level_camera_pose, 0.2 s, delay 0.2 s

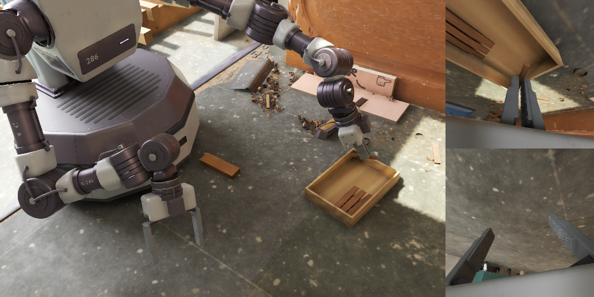R -181 759 529, 4 88 -48, 82 24 52, 104. L 319 799 818, 42 90 -14, 31 0 95, 6. Camera 862, -7 66 75, 99 10 0
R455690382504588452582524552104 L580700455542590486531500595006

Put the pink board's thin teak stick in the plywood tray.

L579704455542590486530500595000
